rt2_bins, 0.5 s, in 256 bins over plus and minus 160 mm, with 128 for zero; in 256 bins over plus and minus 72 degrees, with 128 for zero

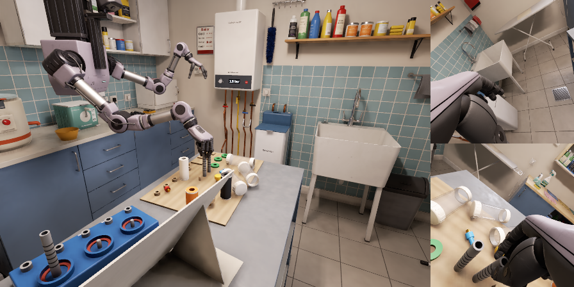R 676 -316 119, 0 1 -100, 90 -44 0, 11, tips 15 33 125, 21 58 125, 5 59 125, -11 40 66, -27 38 59. L 592 425 424, 0 0 -100, -100 0 0, 96, tips 15 12 123, 26 -105 124, 5 -106 125, -16 -106 122, -40 -102 103. Base. Camera 717 -1247 496, 1 94 -33, 100 0 1

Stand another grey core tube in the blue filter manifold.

0 125 123 160 128 128 127 255 129 134 126 128 125 127 128 125 127 128 128 125 128 128 125 128 128 128 128 128 128 0 128 128 128 128 128 128 128 128 128 128 128 128 128 128 128 128 128 128
